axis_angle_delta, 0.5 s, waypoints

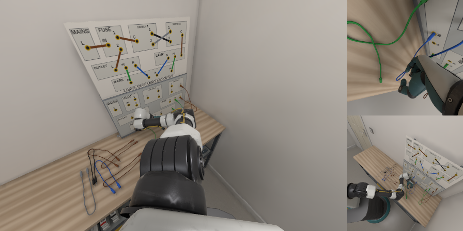R 115 -639 97, -85 16 -50, 16 -82 -55, 11, tips 18 28 107, 18 65 107, 6 43 74, -10 40 67, -22 39 59. Base. Head -84 43. Camera -2 -89 750, 8 -73 -68, -99 -10 0

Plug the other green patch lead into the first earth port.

position: -3.3 -0.2 -1.6; rotation: 0.83 0.12 0.54 34.3; gripper: 1.2; thumb: 0.0 0.0 0.0; index: 0.0 0.0 0.0; middle: 0.0 0.0 0.0; ring: 0.0 0.0 0.0; little: 0.1 0.0 0.0
head: 0.1 0.0
